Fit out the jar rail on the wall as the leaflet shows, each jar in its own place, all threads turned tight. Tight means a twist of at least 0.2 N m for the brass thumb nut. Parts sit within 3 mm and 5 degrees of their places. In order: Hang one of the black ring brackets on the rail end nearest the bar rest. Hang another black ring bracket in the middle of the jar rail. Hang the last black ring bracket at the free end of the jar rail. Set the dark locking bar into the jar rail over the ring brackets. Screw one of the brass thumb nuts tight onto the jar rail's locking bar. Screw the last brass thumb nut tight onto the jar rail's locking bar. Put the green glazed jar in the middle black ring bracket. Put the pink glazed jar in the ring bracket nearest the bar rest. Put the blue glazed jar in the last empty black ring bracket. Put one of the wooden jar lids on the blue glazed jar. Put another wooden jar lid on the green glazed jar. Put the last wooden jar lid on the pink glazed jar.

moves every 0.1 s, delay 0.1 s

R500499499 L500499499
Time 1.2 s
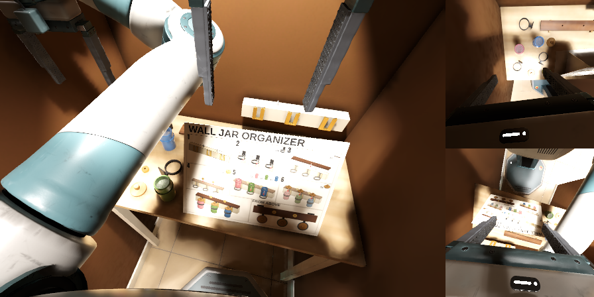C552 R512547307500600500401500511128e590508321 L413573362500600500599500489128e485543339 E506551

R500498499 L500498499
R500494498e501497501 L500493499e499496500
R500487498e501490501 L500487498e500489500
R500480498e501483501 L500480498e500482500
R500474498e500478501 L500474498e499476500
R500468498e500474500 L500468498e499472500
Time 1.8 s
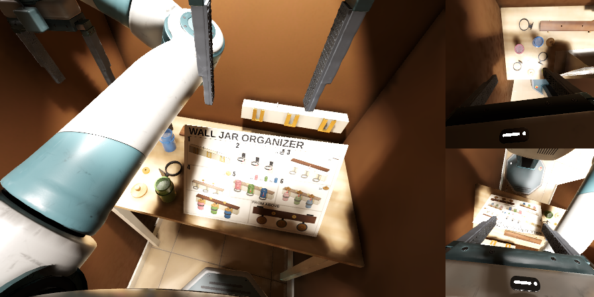C552 R512546307500600500401500511128e590508321 L413573362500600500599500489128e485542339 E506551

R500466499e500472500 L500466499e498471501
R500468499e500473500 L500468499e499471501
R500471499e500474501 L500470499e499473501
R500471499e500474501 L500471499e499473500
R500471499e500474501 L500471499e499473500
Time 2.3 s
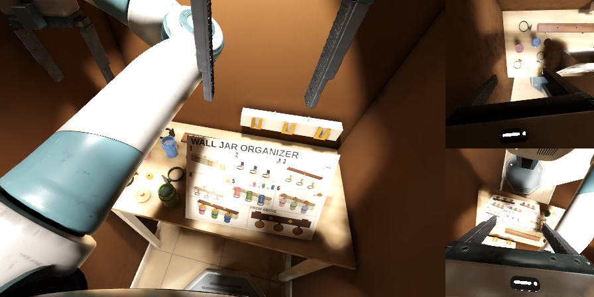C552 R512545307500600500401500511128e589507321 L413572362500600500599500489128e485541339 E506551

R500472499e501475501 L499472498e499473500
R500472498e501475501 L499471498e499473500
R500473498e501476501 L500472498e500474500
R500474498e501476501 L500473499e500475500
R500473499e501476501 L500473499e500476500
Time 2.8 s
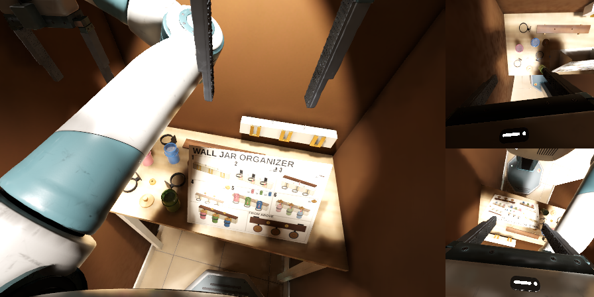C552 R512545307500600500401500511128e589507321 L412572362500600500599500489128e485541339 E506551

R500473499e500476501 L500473499e499475501
R500472499e500476501 L500473498e499475501
R500472498e500476501 L500472498e499475500
R500474498e501477502 L500474498e500476500
R500472498e501475501 L500472499e500474500
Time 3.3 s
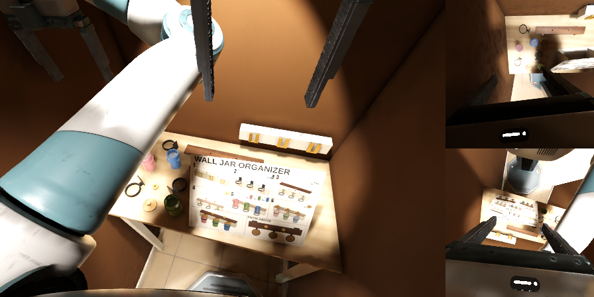C552 R512545307500600500401500511128e589507321 L413572362500600500599500489128e485541339 E506551

R500472499e501475501 L500472499e500474500
R500474499e501477502 L500474499e500475500
R500480498e501480503 L500479498e501479500
R500487498 L500487498
hold
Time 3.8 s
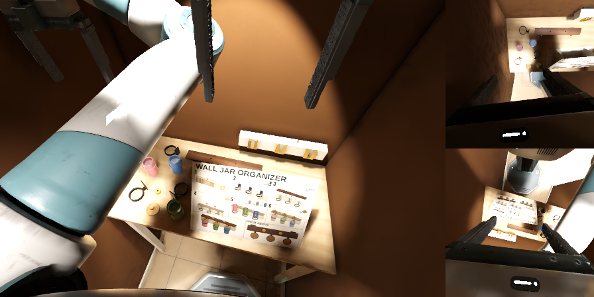C552 R512546307500600500401500511128e589507321 L413572362500600500599500489128e485542339 E506551

hold
hold
hold
hold
hold
B498503497
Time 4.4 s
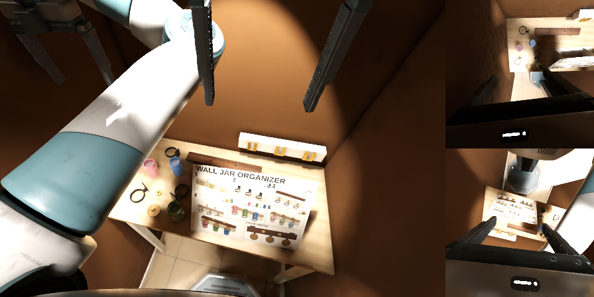C552 R512547307500600500401500511128e590508321 L413574362500600500599500489128e485543338 E506551

B493510490
B486519480
B480528471
B474536463
B470543456
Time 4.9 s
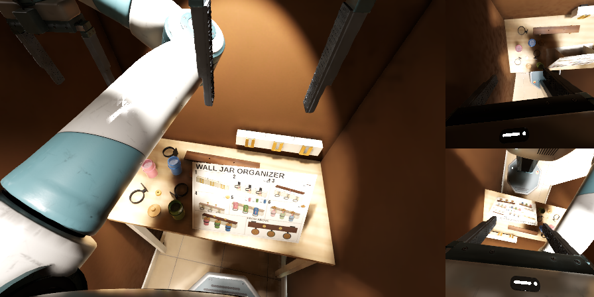C552 R512547306499600500401499511128e588507319 L412573361500600499599500489128e484542337 E506551

B467549451
B465552448
B464553446
R499500501 B465553446
B466551448
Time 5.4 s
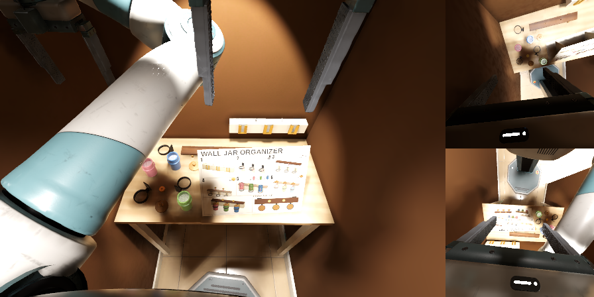C552 R512547307500600500401500511128e590508321 L413573362500600500599500489128e485543339 E506551

B468547453
B472541459
B477533466
B483524474
B489515483
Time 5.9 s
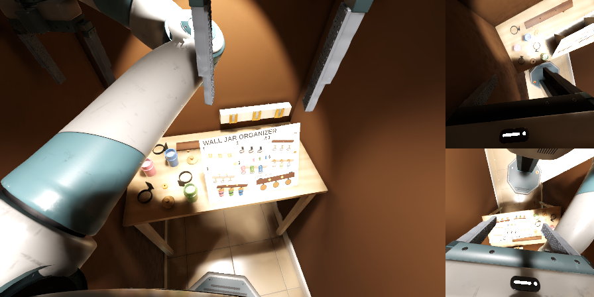C552 R512547308500600500401500511128e591508322 L413574362500600500599500489128e486543340 E506551

B495506493
hold
hold
hold
hold
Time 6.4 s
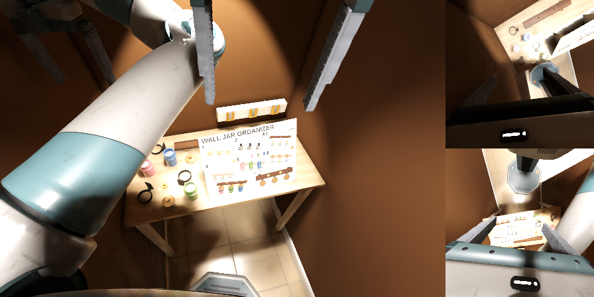C552 R512547308500600500401500511128e589508321 L413574362500600500599500489128e485543338 E506551

hold
hold
L500499499
hold
hold
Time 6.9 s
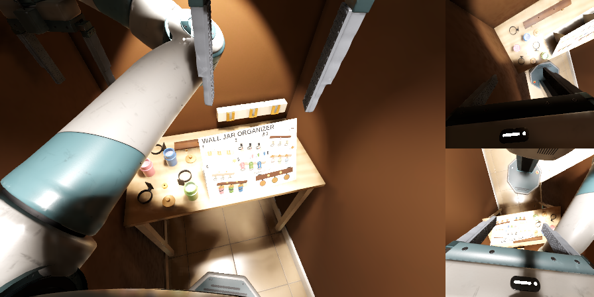C552 R512547307500600500401500511128e590508321 L413573362500600500599500489128e485543339 E506551

hold
hold
hold
R496501494496493502460e505501499 L500499498500500500460
R492503490492485505460e509499496 L500499499500500500460
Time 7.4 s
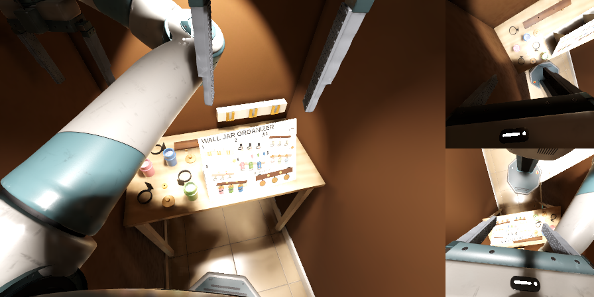C552 R512547307500600500401500511128e590508321 L413573362500600500599500489128e485542338 E506551

R489506486489477509460e511508500 L500499499500500500460
R487507484487471512460e507523508
R487508483485467515460e503542517
R487509482484465518481e500555521 L498499499499500501500
R488510483485465521500e500564521 L489494503495500505500e496497502
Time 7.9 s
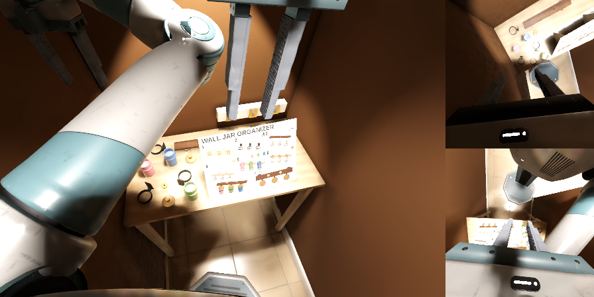C552 R508549303491598484402488482040e592513322 L413573362500600500599500489082e485542339 E506551

R489510484486465523500e500569519 L479488508489500511500e491497504
R491512486487466526500e501574516 L476480515484501519500e489504505
R492514488487468528500 L478475520480503525500e491512505
R493517491488470531500 L482470523479503531500
R495522493489473534500 L483466525479502535500
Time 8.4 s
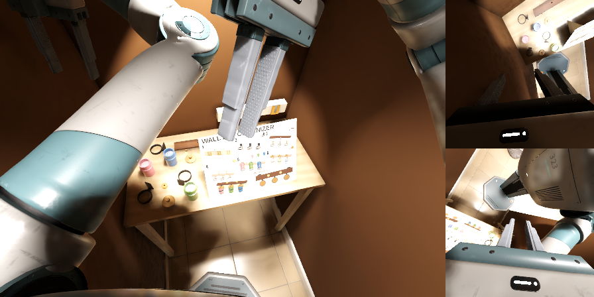C552 R503554297474587457431453445030e592539330 L406569366483597484598515487082e483543340 E506551

R494529495491477537500 L484462523481500539500
R493538496492481538500e507608482 L484461522484499541500
R489549498493488535500e507608472 L485460519487498542500
R485558500493495530500 L486460517489498543500
R481566501493502521500e502598458 L488460516491498543500
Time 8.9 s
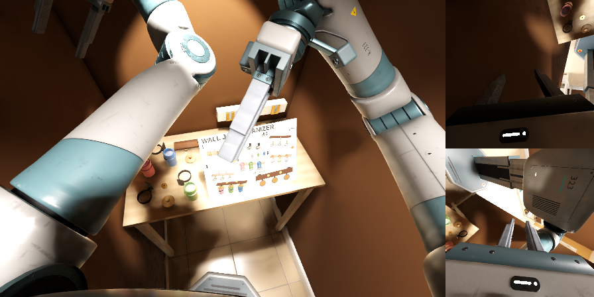C552 R500566296454562436482423439030e594579326 L399554376439569462579558477082e480553341 E506551

R479569501493507512500 L490460515493498544500
R478571501493512503500 L493459513495499544500
R477572501492515496500 L497459512496500544500
R478572500490517491500 L502459510496502545500
R479573499488519488500 L507459510496503545500
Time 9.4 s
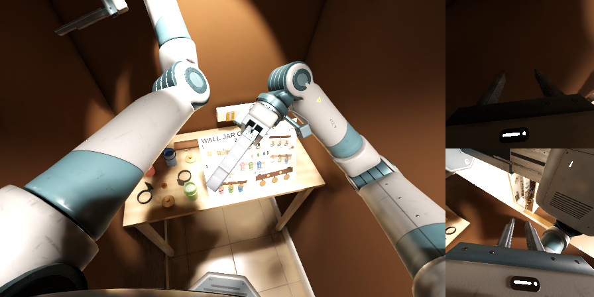C552 R492594297438546436490415448030e596612310 L396538382413519455534590472082e476568341 E506551

R481573498485522487500 L513460509496505545500
R482573497482524486500 L518460508496507544500
R483573495479527486500 L526462507494510543500e482557485
R485572495476529486500 L533464505492511543500e481559482
R488570494474531486500 L543466503490513542500
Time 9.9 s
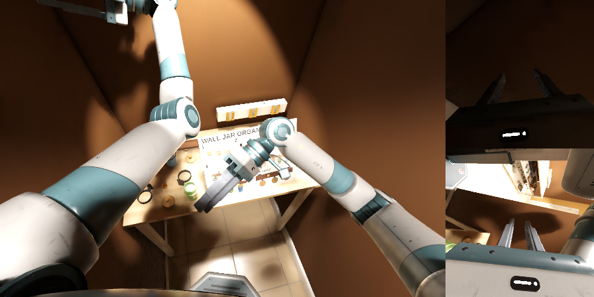C552 R485623297429544446464410475030e599628293 L401522387415463462474591468082e469589338 E506551

R492569494472531487500 L551467500488514541500
R495566493471532488500 L560470496485515540500
R499566492470532489500 L568472491484515538500
R503565491470532489500 L574476485483515536500
R508566489470531490500 L576478479483514533500
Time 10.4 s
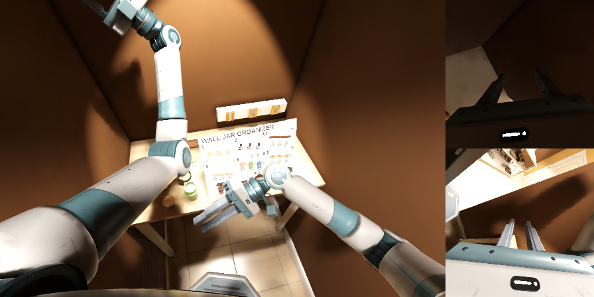C552 R481651295416539463449419529030e605640270 L421510388444418487425557466082e462614327 E506551

R513566487470531490500 L577482474484514530500e479543465
R518568486470531490500 L576484470485513528500e481536469
R523568484471530489500 L575487468487512526500e483529473
R528568482473530489500 L574489466488511525500e483523478
R532566481475528489500 L574491466489511524500e483517483
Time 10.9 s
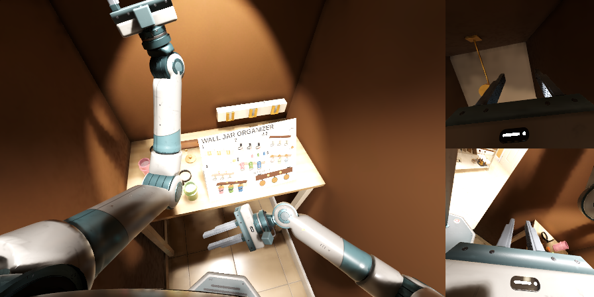C552 R486678291410540484464449578030e611645245 L451503380481403515404515474082e455631314 E506551

R536565479478527489500 L574493466490511524500e483512488
R540563478480526489500 L574496466492512524500
R543561476482525488500 L574498465493512524500
R546559476485523488500 L574501465494512523500
R548556474487522487500 L574504464494511523500
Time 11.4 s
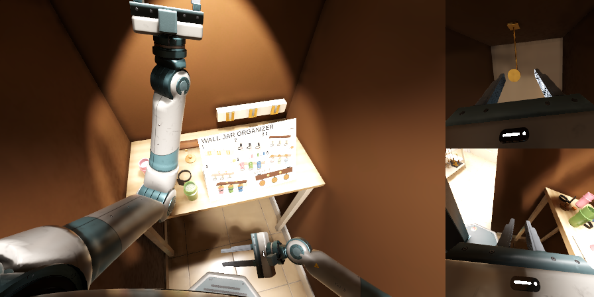C552 R501704283414551503492481598030e616643224 L481501368516405528402481490082e449636309 E506551

R552553473490520487500 L574506463495511524500
R554550472492518486500 L573508462496512524500
R557547471494516485500 L572510461498512525500e477481524
R557544471496514485500 L571512460499513525500e476475528
R555538473498511485500 L569515458500513526500e476469532
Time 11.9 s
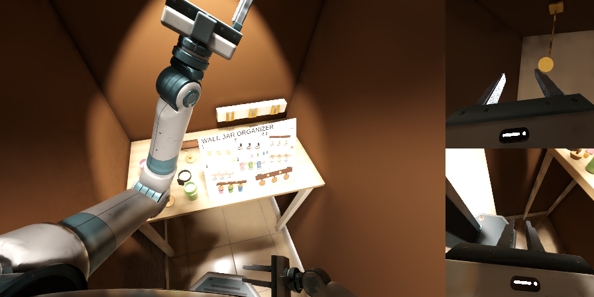C552 R522726273427566516517495598030e620638207 L511504355549418530413451507082e445634313 E506551

R551532475500508485500 L568517456500513526500e478464535
R544525478501506487500 L566519453502513527500
R536519482501504489500 L564521450503513528500
R523511488501502492500 L561525448504513529500
L558529446505513531500
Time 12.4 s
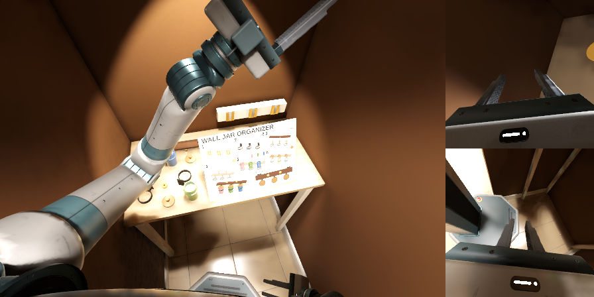C552 R541739263443578523527492596030e621633195 L539511339578441519438424520082e438620326 E506551

R504502497 L554535445506513534500e485425545
L548541445507513537500e487412544
L539549448508511540500e487402541
L529555452509509542500e491397535
L514559457510507544500
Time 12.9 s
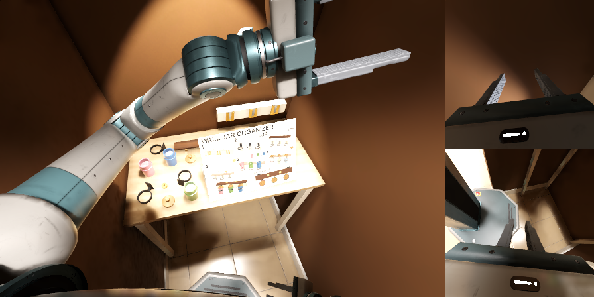C552 R544740261446581524528490596030e621632193 L561525319598480501481404520082e435593342 E506551

L500560463510505545500
L484561469510503545500
L470560474509502545500
L458560478508501545500
L448558480506501545500
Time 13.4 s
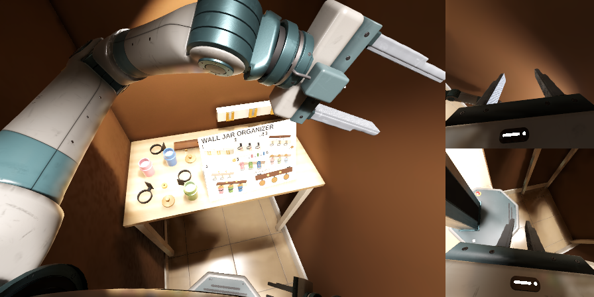C552 R544740261446581524528490596030e621632193 L562549305592539496539408508082e434554350 E506551

L440555482504500545500
L436551484501500544500
L438544485499500541500
L442536486497501537500
L451527488495501531500
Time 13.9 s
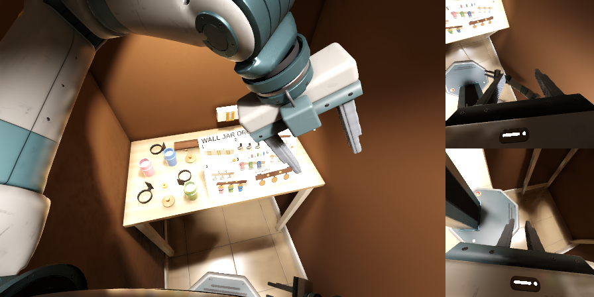C552 R544740261446581524528490596030e621632193 L540571299554584499584446503082e436529348 E506551

L461520490495500525500
L474512493496500516500
hold
hold
hold
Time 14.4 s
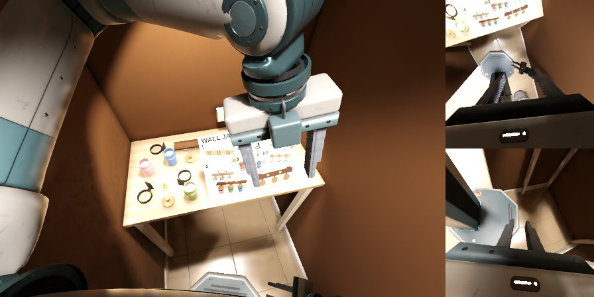C552 R544740261446581524528490596030e620632193 L526579296525597494597475505082e439524346 E506551

hold
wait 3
R499499499 L498499497
hold
hold
hold
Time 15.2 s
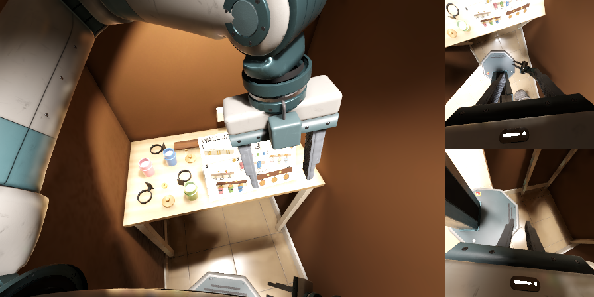C552 R544740261446581524528490596030e621632193 L525579295524597494597476505082e439524346 E506551

hold
B500500499
B502497493
R499499499 B506493482
B510488470
B513483458
